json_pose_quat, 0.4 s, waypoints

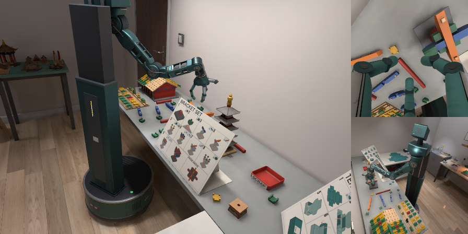R 280 -484 175, -1 0 -100, -98 17 1, 51, tips 0 -34 153, 29 17 153, -29 17 152. Base. Camera -997 -1025 729, 78 43 -45, 51 -86 5
{"arm": {"position": [0.280, -0.484, 0.175], "rotation": [0.003, 0.642, -0.766, -0.003], "gripper": 0.051, "thumb": [0.000, -0.034, 0.153], "index": [0.029, 0.017, 0.153], "middle": [-0.029, 0.017, 0.152]}, "base": [0.000, 0.000, 0.000]}

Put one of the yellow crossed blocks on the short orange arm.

{"arm": {"position": [0.329, -0.447, 0.117], "rotation": [0.001, 0.385, -0.923, -0.003], "index": [0.028, 0.016, 0.153], "middle": [-0.029, 0.016, 0.152]}}
